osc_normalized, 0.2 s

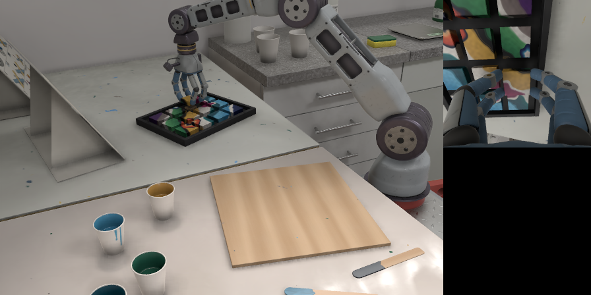R 757 -500 946, 1 0 -100, 41 -91 0, 44, tips 18 -31 146, 18 29 146, -18 30 146, -18 -30 146. Camera 1116 843 1484, -29 -84 -47, -94 34 -5

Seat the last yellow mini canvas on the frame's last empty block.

[0.008, 0.003, -0.070, 0.000, 0.000, 0.000, 0.53, 0.000, 0.000, 0.000, 0.000, 0.000, 0.000, 0.000, 0.000, 0.000, 0.000, 0.000, 0.000]
